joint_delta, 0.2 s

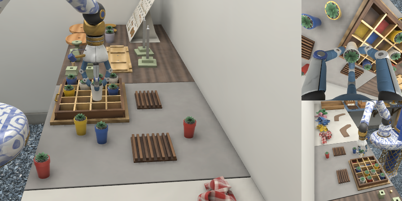R joints -9 33 35 103 -23 52 -38, 431 267 139, -1 -1 -100, -4 100 -1, 39, tips 0 -28 146, 23 13 146, -24 14 146. Torso joints 541. Base. Camera 477 -896 639, 12 89 -44, 99 -12 2

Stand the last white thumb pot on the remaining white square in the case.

R429552488427484519547485t500508497i490495496m511494496
